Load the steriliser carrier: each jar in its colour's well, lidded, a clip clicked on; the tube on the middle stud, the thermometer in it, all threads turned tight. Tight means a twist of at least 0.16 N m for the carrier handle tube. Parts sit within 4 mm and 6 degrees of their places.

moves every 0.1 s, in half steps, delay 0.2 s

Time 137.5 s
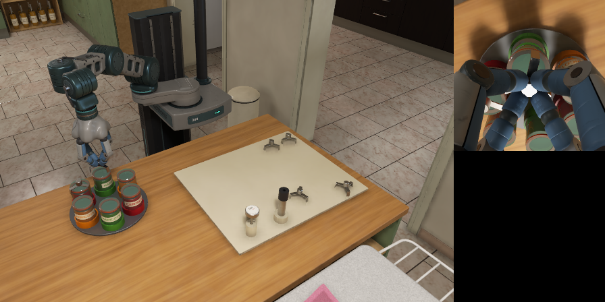C536 R398679484500600500586500449011t500485656i515500656m500515656r485500656e398623547

R500530500
R500530500
R500526500
R501524501
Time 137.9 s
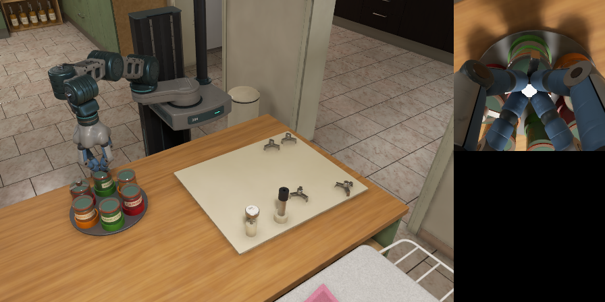C536 R398684484500600500586500449011t500485656i515500656m500515656r485500656e397627546

R501524501
R500526500
R500526500
hold
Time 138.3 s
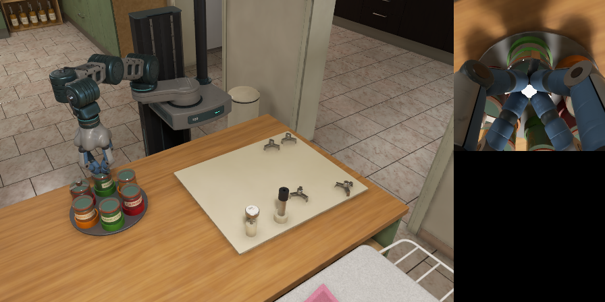C536 R398686484500600499586500449011t500485655i515500656m500515656r485500656e396631546

hold
R500516500
R500506500
R500496500
R500488500
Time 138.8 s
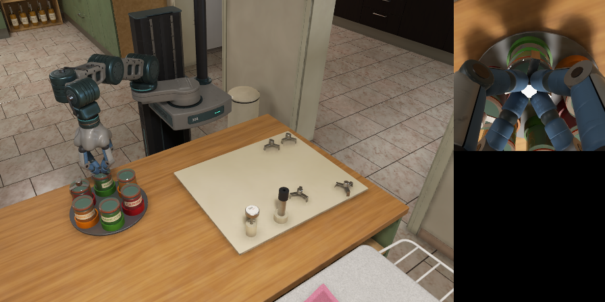C536 R398686484500600499586500449011t500485655i515500656m500515656r485500656e396631546

R500488500
R500490500
hold
hold
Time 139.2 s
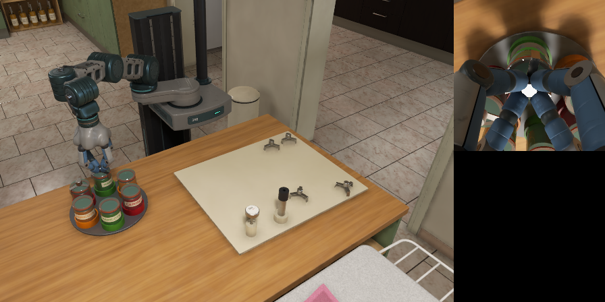C536 R398685484500600500586500449011t500485655i515500656m500515656r485500656e397629546

hold
R500504500
R500510500t500514492i477500486m500478486r522500486
R501510501t500505498i492500496m500492496r508500496
Rt500499500i501500500m500501500r499500500
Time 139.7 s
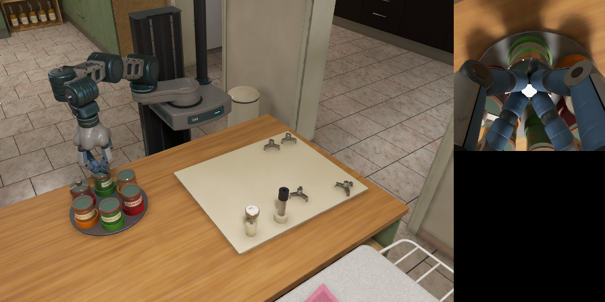C536 R398686484500600500586500449011t500485655i515500656m500515656r485500656e397629546

Rt500497500i503500500m500503500r497500500
R501504499t500495500i505500500m500505500r495500500
Rt500492500i509500500m500508500r492500500
Rt500492501m500507501r493500501
